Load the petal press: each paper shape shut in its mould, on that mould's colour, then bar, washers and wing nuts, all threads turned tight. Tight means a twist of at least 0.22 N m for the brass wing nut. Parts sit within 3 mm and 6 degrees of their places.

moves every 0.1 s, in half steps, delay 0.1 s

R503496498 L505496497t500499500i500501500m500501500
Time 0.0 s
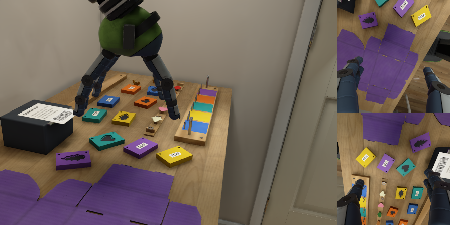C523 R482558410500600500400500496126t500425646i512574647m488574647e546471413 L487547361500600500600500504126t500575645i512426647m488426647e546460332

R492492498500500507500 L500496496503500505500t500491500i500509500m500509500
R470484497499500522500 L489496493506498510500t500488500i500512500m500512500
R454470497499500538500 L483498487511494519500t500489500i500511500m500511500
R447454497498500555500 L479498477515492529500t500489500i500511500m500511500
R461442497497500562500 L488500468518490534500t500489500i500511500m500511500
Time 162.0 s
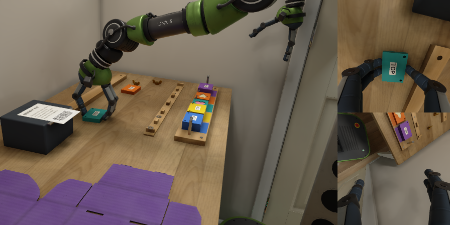C523 R594542522467591524426459554126t500425646i512574647m488574647e668480465 L454589449500600500401500512047t500532646i512469647m488469647e544497417

Lt500484495i500512497m500512497
Lt500483495i500514497m500513497
Li500514497m500514497
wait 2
L502488499
L505472501
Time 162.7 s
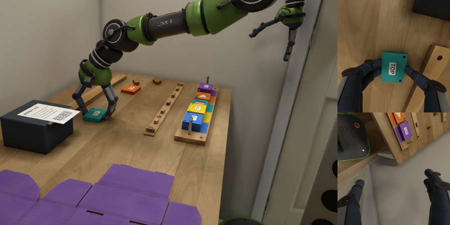C523 R594542522467591524426459554126t500425646i512574647m488574647e668480465 L454589449500600500401500512044t500530645i512469647m488469647e544497416

L524440509
L551416519500502500500
L587420532500504500500
L618440542
L638468548500506500500
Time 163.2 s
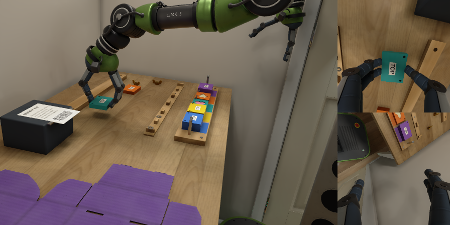C523 R594542522467591524426459554126t500425646i512574647m488574647e668481465 L462577452499600500401499513044t500530645i512469647m488469647e557498412

L645484551500506500500
L646494553499506498500
L646498553499506498500
L646500553501506497500
L648502554502506499500
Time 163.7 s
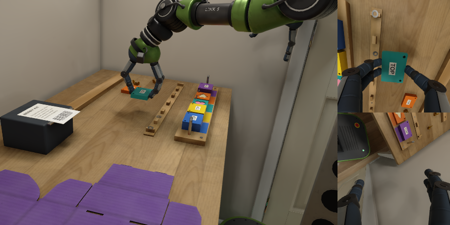C523 R595542522467591524426459554126t500425646i512574647m488574647e668481465 L492574463499600499401499517044t500530645i512469647m488469647e569497400

L648502554502506499500
L647502555502506499500
L642504551502506499500
L631508548
L601514537501504497500
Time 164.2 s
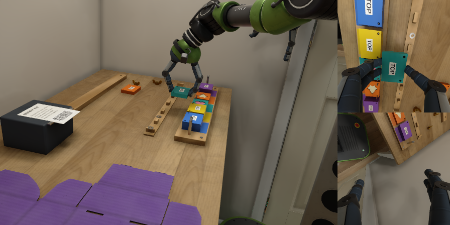C523 R595542522467591524426459554126t500425646i512574647m488574647e668481465 L521574474498600500402498521044t500530645i512469647m488469647e564496391

L569520526
L537522515
L517520509
L507516503
hold
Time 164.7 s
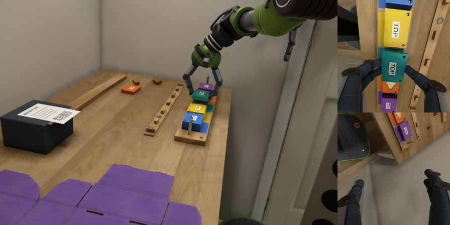C523 R595542522467591524426459554126t500425646i512574647m488574647e668480465 L532578479499600500402499522044t500530645i512469647m488469647e561497393

hold
hold
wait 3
L499502498
L498504497501500497500
L498508497500500496500
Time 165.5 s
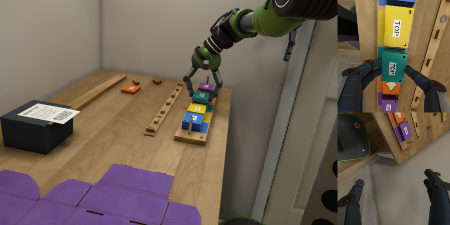C523 R595542522467591524426459554126t500425646i512574647m488574647e668480465 L533579479500600500402500522044t500530645i512469647m488469647e562497393

L498510497
L499512498
L500512500
L500512500
L500514500
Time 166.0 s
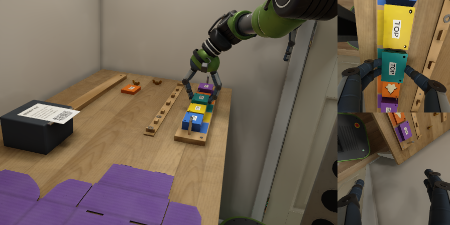C523 R595542522467591524426459554126t500425646i512574647m488574647e668480465 L532581478502600500402502522044t500530645i512469647m488469647e562497394

hold
L500506500
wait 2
Lt500489498i500511498m500511498
Lt500496499i500504499m500504499
Lt500501500i500499500m500499500
Lt500502500i500498500m500498500
Lt500503500i500497500m500497500
Lt500504500i500496500m500496500
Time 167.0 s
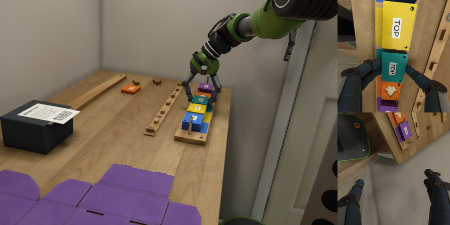C523 R595542522467591524426459554126t500425646i512574647m488574647e668480465 L532583478502600500402502522049t500533645i512467647m488467647e562497395

Lt500506500i500495500m500495500
Lt500504500i500497500m500497500
hold
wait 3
L500496500
L500486500
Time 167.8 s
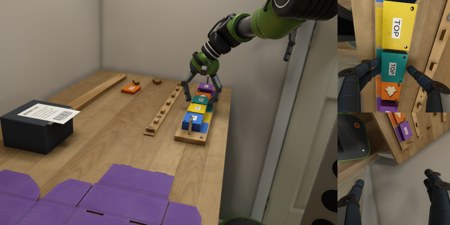C523 R595542522467591524426459554126t500425646i512574647m488574647e668480465 L532583478502600500402502522058t500538645i512463647m488463647e562497395

L493474504
L458464523
L417464547500502500500
L380472569
L362484580499504503500
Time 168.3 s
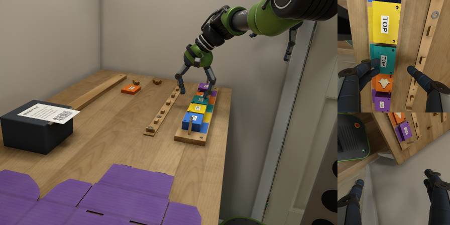C523 R595542522467591524426459554126t500425646i512574647m488574647e668480465 L522577484502600500403502523058t500538645i512463647m488463647e562498401

L355494584499506503500
L352498584500506504500
L352498584500506504500
L354498583500506504500
L359504579
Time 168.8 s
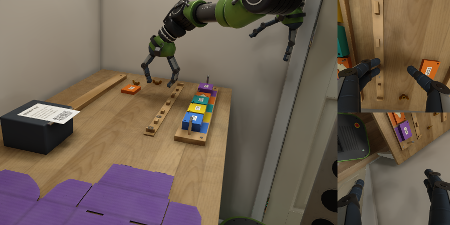C523 R594542522467591524426459554126t500425646i512574647m488574647e668480465 L492577502501600500404501527058t500538645i512463647m488463647e550497425

L371510572501504502500
L402518554
L437524535501502502500
L470524516
L489520504
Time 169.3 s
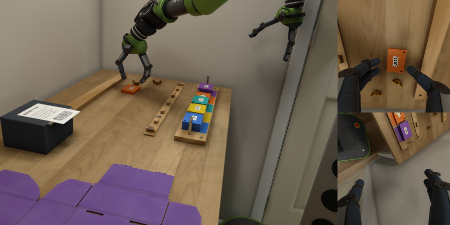C523 R594542523467591524426459554126t500425646i512574647m488574647e668480465 L473581512500600500404500529058t500538645i512463647m488463647e536489443

L498512501
L502508499
L502504499
hold
hold
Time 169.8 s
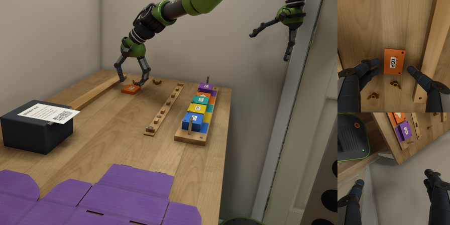C523 R594542522467591524426459554126t500425646i512574647m488574647e668480465 L473583513500600500404500529058t500538645i512463647m488463647e535488445

hold
hold
hold
L501510497
L501522497
L501528497
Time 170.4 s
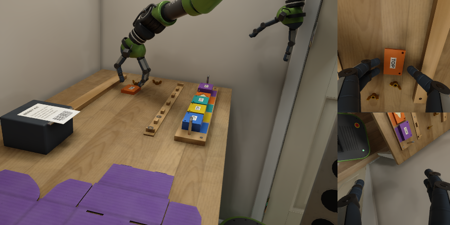C523 R594542522467591524426459554126t500425646i512574647m488574647e668480465 L473584512500600500404500529058t500538645i512463647m488463647e534488445

L501528497
L503524498
L502518499
L503510498
hold
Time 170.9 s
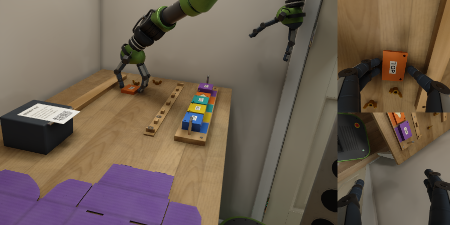C523 R594542522467591524426459554126t500425646i512574647m488574647e668480465 L473589512500600500404500529058t500538645i512463647m488463647e532486449

hold
Lt500496500i500504500m500504500
Lt500495500i500505500m500505500
Li500505500m500505500
Lt500495500i500505500m500505500
Lt500496500i500505500m500505500
